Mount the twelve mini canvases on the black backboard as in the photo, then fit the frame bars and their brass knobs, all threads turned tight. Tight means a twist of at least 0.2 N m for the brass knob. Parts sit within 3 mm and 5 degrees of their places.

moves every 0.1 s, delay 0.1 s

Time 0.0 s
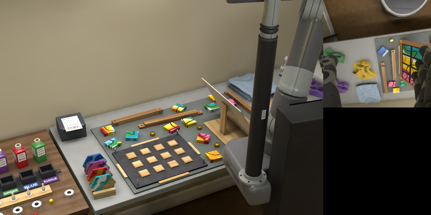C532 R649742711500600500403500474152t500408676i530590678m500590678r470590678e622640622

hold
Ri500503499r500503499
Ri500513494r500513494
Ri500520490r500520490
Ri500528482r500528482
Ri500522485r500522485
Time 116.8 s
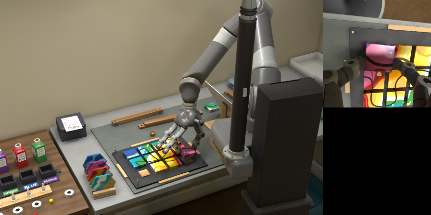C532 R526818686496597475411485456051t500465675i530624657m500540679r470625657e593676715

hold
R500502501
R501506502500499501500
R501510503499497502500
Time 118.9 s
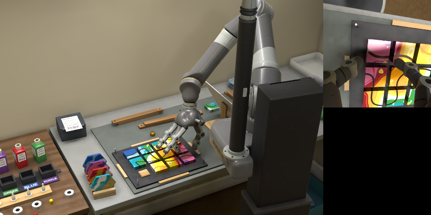C532 R526818690494596474413482453063t500459675i530624657m500545679r470625657e594678717

R492472536501514500500e518490491
R491474545503524500500t500498500e515487489
R492478550505534499500e508483486
R496485549505539498500e499481484
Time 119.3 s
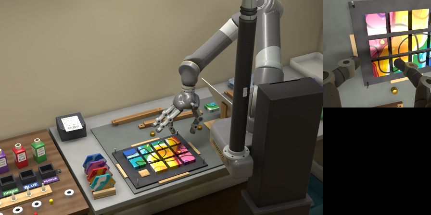C532 R522806708488597480403484480067t500454676i530624657m500545679r470625657e602673712

R499490545505541498500e490481483
R501493542505541497500e483482484
R503495542505541496500e477485486
R504497542504541495500e474489489
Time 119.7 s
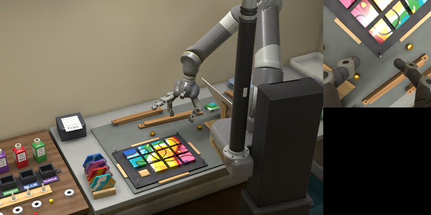C532 R522802728485599496409488541068t500454676i530624657m500545679r470625657e599665705

R505497542504541495500e473493493
R507497542503541494500e474498496
R509496542502541493500e475503500
R510496542501541493500
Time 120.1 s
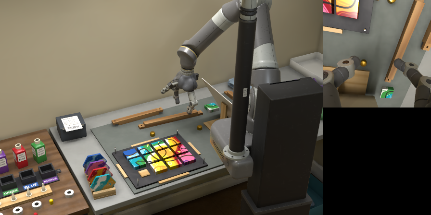C532 R525801748495600507451491587068t500454676i530624657m500545679r470625657e588662702

R512496541500541494500
R515497541499541494500
R517499541498541494500
R519502540497541495500
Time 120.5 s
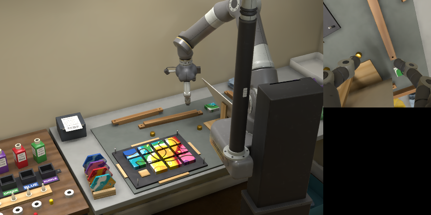C532 R532799766508600504513495599068t500454676i530624657m500545679r470625657e579667706

R522504539496540495500
R528509538496540496500e499533525
R533515536496539497500e506537526
R538522532496533498500
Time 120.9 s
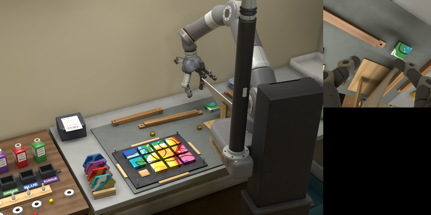C532 R541801781513599491564498577068t500454676i530624657m500545679r470625657e575680716

R538527527497525499500
R533527520499515500500
R525525513500507500500
R517520506
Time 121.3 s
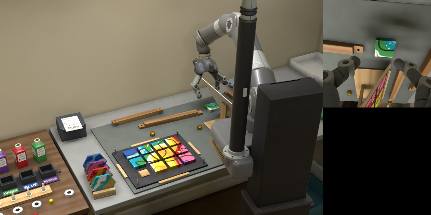C532 R558813794509598481590500544068t500454676i530624657m500545679r470625657e580696725

R509516502
R504509500
hold
hold
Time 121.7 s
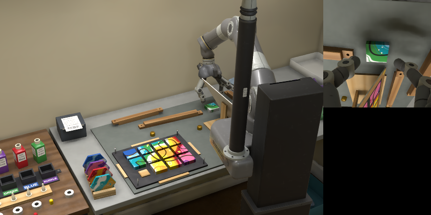C532 R562819795509598481590500544068t500454676i530624657m500545679r470625657e582701727

hold
R500504499
R500509498
R501515496
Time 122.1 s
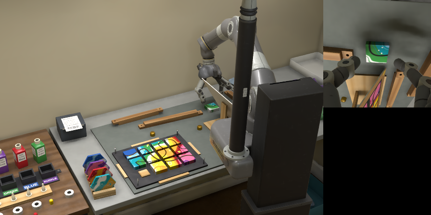C532 R562820795509598481590500544068t500454676i530624657m500545679r470625657e582701727

R502518496
R502518496
R502515497
R501510498
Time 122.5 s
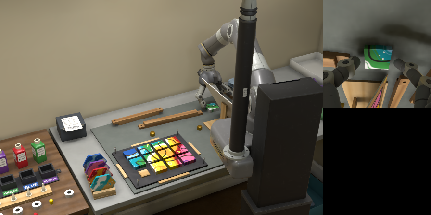C532 R563828793509598481590500544068t500454676i530624657m500545679r470625657e582704728

R501505499
R500502500
hold
R500500500
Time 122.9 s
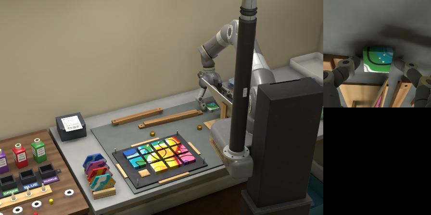C532 R563830792509598481590500544068t500454676i530624657m500545679r470625657e582705729

hold
Rt500509500m500492500
Rm500493500
Rm500493500
Rm500493500
Rt500503500m500493500
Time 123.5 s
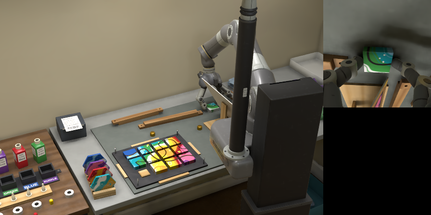C532 R563830792509598481590500544055t500461676i530624657m500539679r470625657e582705729

Rt500505500
Rt500507499m500494499
Rt500509499
Rt500510498
Rt500510498
Rt500510497
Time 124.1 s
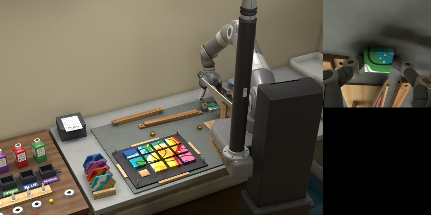C532 R563830792509598481590500544051t500464676i530624657m500538679r470625657e582705729

hold
hold
R498492501
R493484501
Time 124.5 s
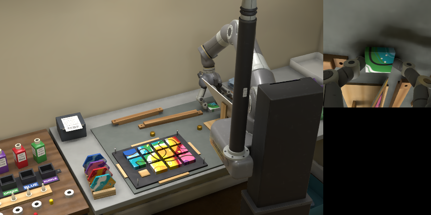C532 R563830792509598481590500544051t500466675i530624657m500540679r470625657e582705729

R485477499e497488496
R476472496
R467469491500498500500
R459470483500495500500
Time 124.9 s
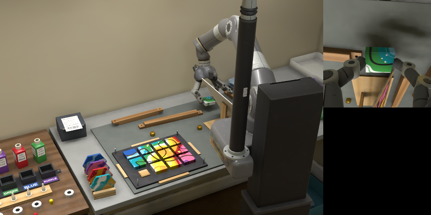C532 R555819792509598482590500544051t500466675i530624657m500541679r470625657e580700727

R454473475500490499500
R454478468500486498500
R456486460500481498500
R460492453501478499500e483475480
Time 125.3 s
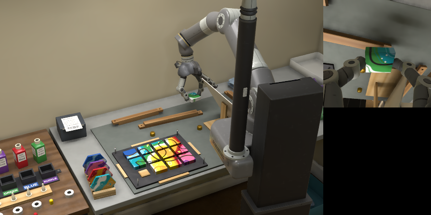C532 R535808780514598485581498559051t500466675i530624657m500541679r470625657e570689720

R466497448501476499500
R470501446501475498500
R472505444502476498500
R474507443502476499500
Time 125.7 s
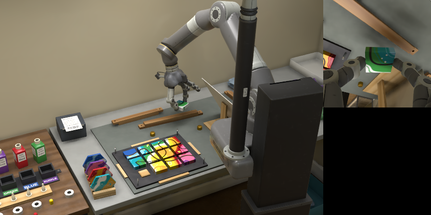C532 R520807756521598494553494585051t500466675i530624657m500541679r470625657e562678710

R476507443502475499500
R477507443502475499500e484487479
R476507443502476500500
R476506444502476500500
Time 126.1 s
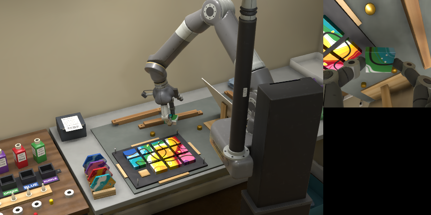C532 R508811731522597506516490598051t500466675i530624657m500541679r470625657e554670699

R476505442502475500500
R476503442502476500500
R478502443501478500500
R478501443501481501500
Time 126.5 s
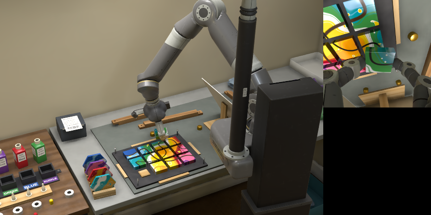C532 R497813705518597517479487597051t500466675i530624657m500541679r470625657e544666687

R479501442501484501500e482498475
R480501442501488501500e482500477
R481501445500494500500e481503478
R483502449500497500500e481506479
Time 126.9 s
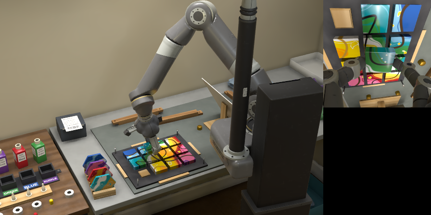C532 R488813680512597523458484589051t500466675i530624657m500541679r470625657e536665676

R485505457e483508483
R489506465e485508487
R492508477
R495509486
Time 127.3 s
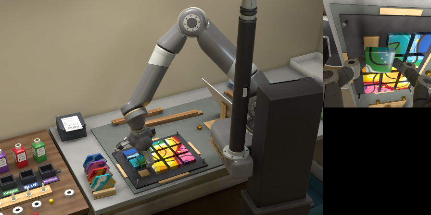C532 R481815662512597523457484589051t500466675i530624657m500541679r470625657e528668668

R498506494
hold
hold
hold
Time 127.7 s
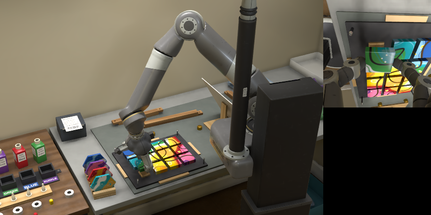C532 R481818659512597523457484589051t500466675i530624657m500541679r470625657e525670666

hold
R501503500
R501507499501500501500
R501510499502499502500
R501511499502499502500
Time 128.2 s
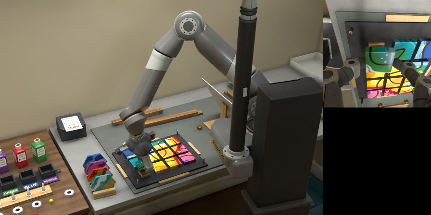C532 R481819660511597523457484589051t500466675i530624657m500541679r470625657e524671666

R501511499
R501510500
R500507500
R500504500
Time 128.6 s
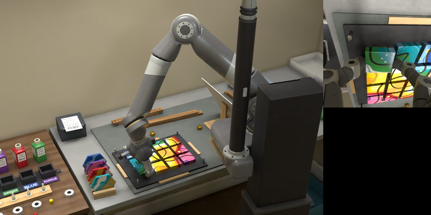C532 R481824659510596525456481588051t500466675i530624657m500541679r470625657e521673664

hold
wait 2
Rt500498500m500495499
R501499500t500501500m500499500
Rt500499500m500502500
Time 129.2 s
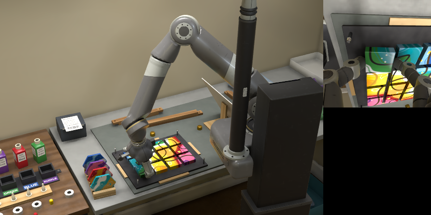C532 R481825659509596525456481588052t500465675i530624657m500541679r470625657e521674664

R500498500t500498500m500504500
R500494500t500497500m500504500
R500488500t500490500m500506499
R500480500m500502499
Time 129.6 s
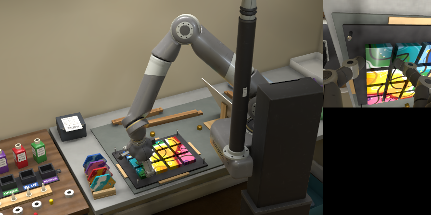C532 R481824659509596525456481588057t500463675i530624657m500544679r470625657e522673664

R500474499m500500499
R500472500m500498499
R500474500t500498501
R501482500
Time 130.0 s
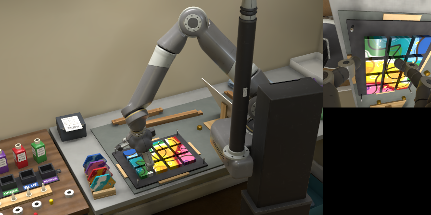C532 R481813659509596525456481588067t500455675i530624657m500546678r470625657e528666663

R501490500m500499500
R500495500
hold
hold
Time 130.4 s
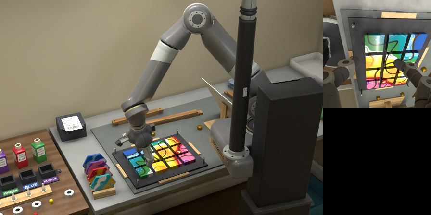C532 R481807659509596525456481588067t500454676i530624657m500544678r470625657e531663663

hold
Rt500497501i500499501m500502501r500499501
Rt500487503i500491507m500514503r500491507
Rt500470504i500479515m500527503r500479515
Rt500458500i500471518m500539500r500471518
Rt500465497i500474514m500529498r500474514
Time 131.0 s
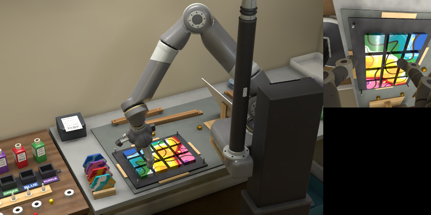C532 R481808659509596525456481588091t500443679i530616664m500557681r470616664e531663663

Ri500484508r500484508
Rt500491496m500510497
hold
Rt500497499
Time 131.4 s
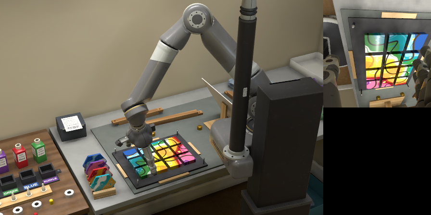C532 R481808659509596525456481588152t500410677i530592678m500586679r470592678e531663663

R501500504t500506499i500491500m500491500r500491500
R502500509t500512500i500488500m500487500r500488500
R504500515i500488500m500488500r500488500
R506500520t500509500i500489500m500489500r500489500
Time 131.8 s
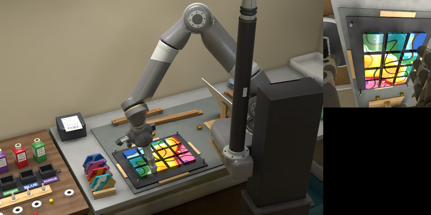C532 R481808661509596525456481588144t500414676i530583678m500582679r470583678e532663664

R508499525t500507500i500489500m500489500r500489500e510498514
R508499530499500500500t500507500i500489500m500489500r500489500
R509500534498500501500t500507500i500489500m500489500r500489500
R509500534498501501500t500507499i500489500m500489500r500489500
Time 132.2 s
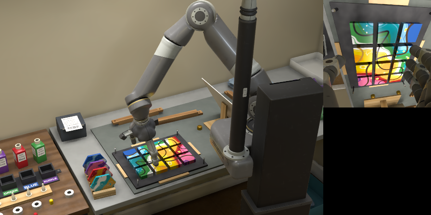C532 R484808670509596525456482588123t500423677i530571678m500570678r470571678e536662669

R509499533498501501500t500507499i500489500m500488500r500489500
R509499533498501501500t500508499i500489500m500488500r500489500
R510500534497501501500t500509500i500488500m500488500r500488500
R510500534497500501500t500510500i500488500m500488500r500488500
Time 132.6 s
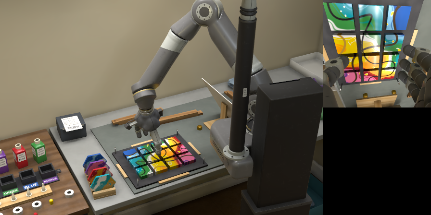C532 R488807685508597521457484589102t500431676i530558678m500557678r470558678e542661676

R509500533497500501500t500511500i500488500m500488500r500488500
R509500533497501501500t500511500i500488500m500488500r500488500
R509500534498501501500t500511500i500488500m500488500r500488500
R509500534498501501500t500511500i500488500m500489500r500488500
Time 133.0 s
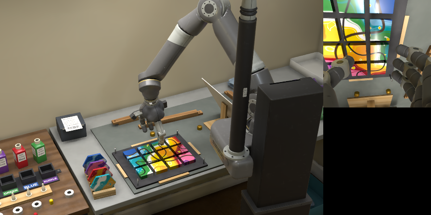C532 R492807700507598517458488590078t500442676i530544678m500543678r470544678e549661685

R509500533497501502500t500512500i500494500m500495500r500495500
R509500534497501502500t500512500i500495500m500496500r500495500e518506521
R510500534497501501500t500512500i500497500r500497500e517508521
R509500533497500501500t500512500e516508519
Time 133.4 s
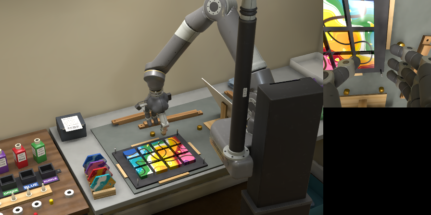C532 R497808717505599512460491591053t500456676i530532678m500532678r470533678e556664693

R509501533498500501500t500504499i500496499m500497499r500496499
R510501533498501501500t500503500i500499500m500499500r500499500
R509500534497501502500t500504499i500498499m500498499r500498499
R509501534497501502500t500510498i500496499m500496499r500496499
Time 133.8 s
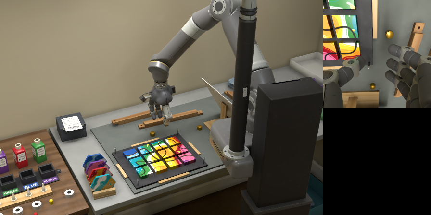C532 R501808732504600507461495592041t500464676i530529678m500529678r470529678e562667701

R509501534497501501500t500501500i500501500m500501500r500501500
R509501533498501501500t500500501
R509501533498500501500t500498501
R510501533498500501500
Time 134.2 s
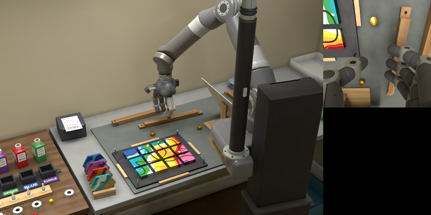C532 R505808747501600503462498592037t500468675i530528678m500528678r470529678e568673709

R509503532
R508504530e508515513
R507507525500501500500e506515512
R505511518
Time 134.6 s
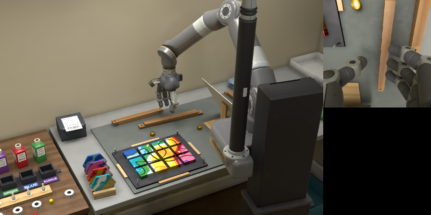C532 R509809761501600501462500592039t500468676i530530678m500530678r470530678e572680715

R503512511
R501510505
R500507501
R500503500
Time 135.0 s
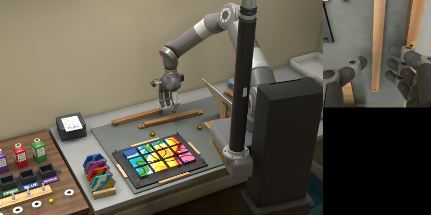C532 R511814767500600500463500593039t500468676i530530678m500530678r470530678e572685718

hold
hold
R501504500
R501509500
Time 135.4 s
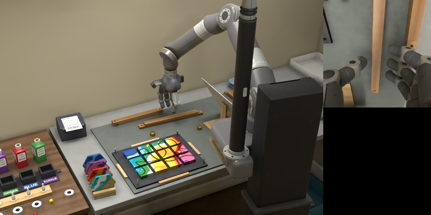C532 R511815767500600500463500593039t500468676i530530678m500530678r470530678e572685718

R500513500
R500515500500499501500
R500518499
R501518500500500500500
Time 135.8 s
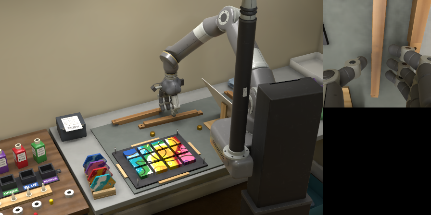C532 R511821767500600500462500593039t500468676i530530678m500530678r470530678e571688720

R500516500
R500512500
R500508500
R500505500
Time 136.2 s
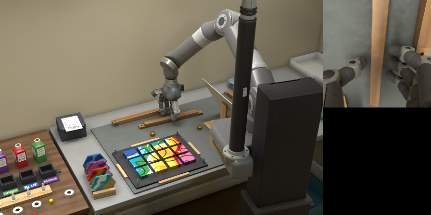C532 R511828767500600500462500593039t500468676i530530678m500530678r470530678e570693722

R500502500
hold
hold
Rt500505500i500496500m500496500r500496500
hold
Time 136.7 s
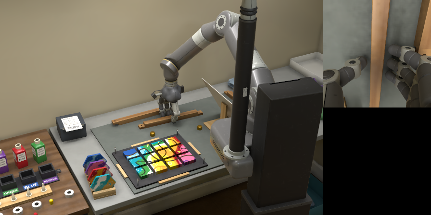C532 R511829767500600500462500593039t500468676i530530678m500530678r470530678e569694722

Rt500505500i500496500m500496500r500496500
Rt500505500i500496500m500496500r500496500
Rt500505500i500496500m500496500r500496500
Rt500505500i500496500m500496500r500496500
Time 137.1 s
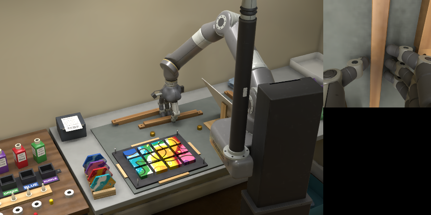C532 R511829767500600500462500593029t500473676i530525678m500525678r470526678e569694722

Rt500505500i500496500m500496500r500496500
Rt500499500i500499500m500496500r500496500
Rt500503499i500499500m500499500r500499500
Rt500511496i500495498m500496498r500496498
Rt500519493i500492497m500493497r500493497
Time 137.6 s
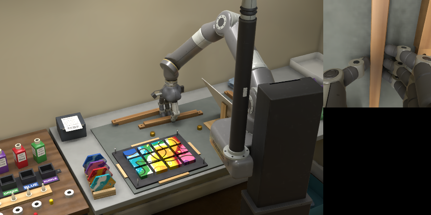C532 R511829767500600500462500593023t500475676i530522678m500522678r470522678e569693722

Rt500520492i500491497m500491497r500492497
Ri500490497m500490497r500491497
hold
hold
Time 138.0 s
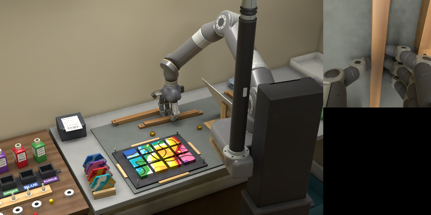C532 R511829767500600500462500593021t500478675i530522678m500522678r470522678e569694722

R500491500
R500481499
R498472495
R495467489e505479490
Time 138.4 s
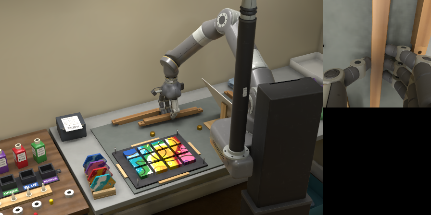C532 R511824766500600500462500593021t500478675i530522678m500522678r470522678e570691721

R488466477500499500500
R481471463
R474481452500498499500
R471490448499497499500
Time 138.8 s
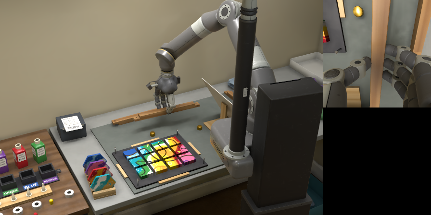C532 R504810754500600501461499592021t500478675i530522678m500522678r470522678e570679714

R471495447499497500500
R472497447
R473499448500498500500e481494486
R475502452e481497488
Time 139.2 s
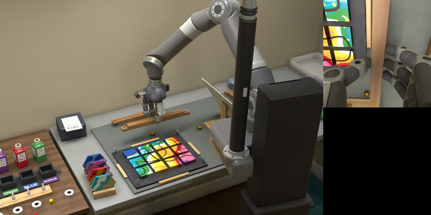C532 R491808730500600501458499591020t500478675i530522678m500522678r470522678e561673706

R481508463499499500500
R486513473
R492516486
R498515496
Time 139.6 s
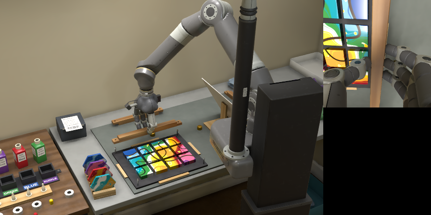C532 R484812716500600500456500590020t500478675i530522678m500522678r470522678e553673702

R500509500
hold
hold
hold
